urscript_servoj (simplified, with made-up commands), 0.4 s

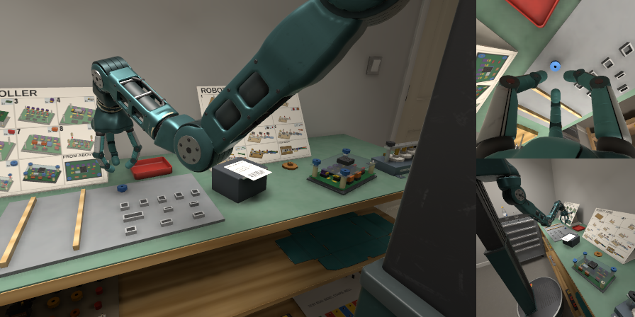R joints -34 38 85 -15 -85 -161, 546 276 92, 0 0 -100, -98 -18 0, 32, tips 0 -25 152, 21 12 152, -21 12 153. Torso joints 676. Base. Camera -170 290 365, 83 -43 -36, -45 -89 3
servoj([-0.5853, 0.6552, 1.4844, -0.2554, -1.4827, -2.8049])
rq_move(199)
set_thumb([0.000, -0.025, 0.152])
set_index([0.021, 0.012, 0.152])
set_middle([-0.021, 0.012, 0.153])
set_torso([0.676])
set_base([0.000, 0.000, 0.0000])

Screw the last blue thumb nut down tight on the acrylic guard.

servoj([-0.5615, 0.5979, 1.4032, -0.1558, -1.3203, -2.9230])
rq_move(200)
set_thumb([0.000, -0.024, 0.153])
